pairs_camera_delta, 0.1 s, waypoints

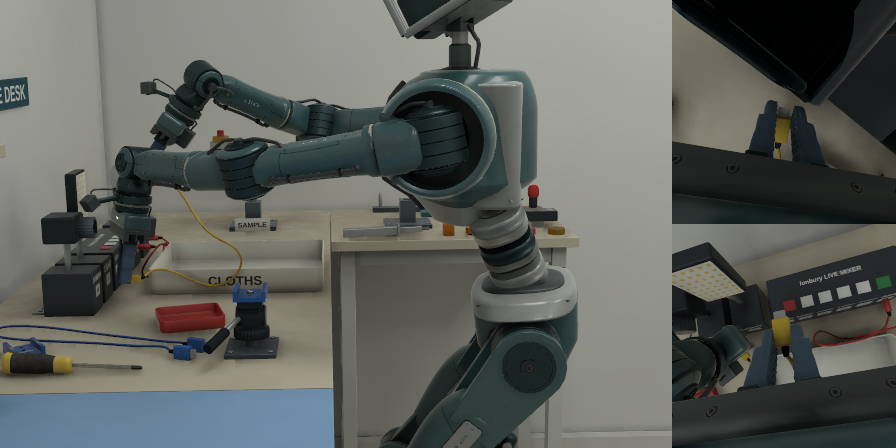R -373 -108 1873, -57 81 12, 0 -15 99, 16. L -391 95 1775, -14 98 12, -43 -17 89, 16. Base. Camera 466, -2 -98 -18

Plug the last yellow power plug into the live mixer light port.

R: position x=+2 y=-2 z=-11 rotation rx=+0.0 ry=+0.6 rz=-0.4 grip=-16 | L: position x=-2 y=-63 z=-12 rotation rx=+8.2 ry=-2.1 rz=+4.3 grip=-16 | base forward=+0 left=+0 turn_left=+0.0
